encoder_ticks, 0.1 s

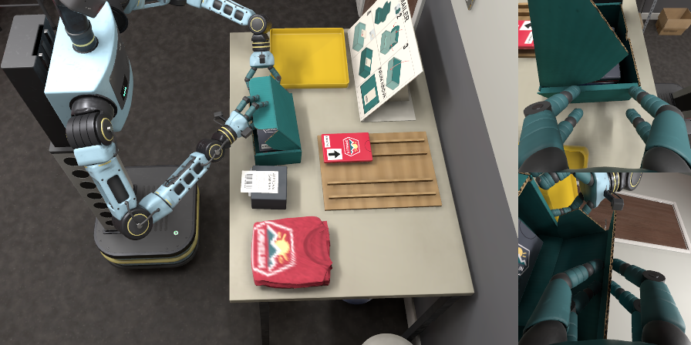R joints 13 38 -43 115 -2 -5 29, 513 -17 996, 70 71 3, -14 10 98, 7, tips 19 -9 130, 19 14 130, -19 10 131, -19 -12 132. L joints 53 45 -65 79 109 -63 17, 525 129 876, 2 -71 -70, -100 -1 -2, 65, tips 19 40 131, 19 -41 131, -19 -40 131, -19 40 131. Torso joints 711. Base. Camera 505 -997 2328, 0 48 -87, 100 -3 -2
2200,2482,1557,3351,2024,1990,2377,7,19,-9,130,19,14,130,-19,10,131,-19,-12,132,2651,2561,1310,2947,3284,1335,2236,65,19,40,131,19,-41,131,-19,-40,131,-19,40,131,711,0,0,2048

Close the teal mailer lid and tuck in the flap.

2275,2555,1507,3431,2153,1867,2460,62,19,-35,131,19,47,129,-19,36,131,-19,-38,131,2653,2555,1305,2937,3283,1326,2240,62,19,40,131,19,-38,131,-19,-41,131,-19,40,131,711,0,0,2048
